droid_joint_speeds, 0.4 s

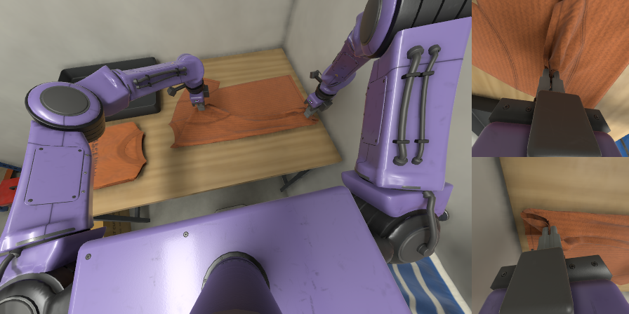R joints 133 3 -26 101 44 -40 126, 490 -422 867, 8 0 -100, -27 96 -3, 4. L joints 101 5 56 60 -48 -74 -24, 624 37 872, 14 0 -99, -99 7 -14, 8. Torso joints 733. Base. Head -12 66. Camera 108 -12 1425, 40 -8 -91, -21 -98 0

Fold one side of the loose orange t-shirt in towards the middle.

[-0.05, 0.00, 0.00, -0.09, 0.00, -0.05, 0.06, 1.00, -0.08, -0.03, 0.09, -0.15, -0.03, -0.09, -0.04, 0.94, -0.001, -0.022, 0.000, 0.000, 0.00, 0.00]
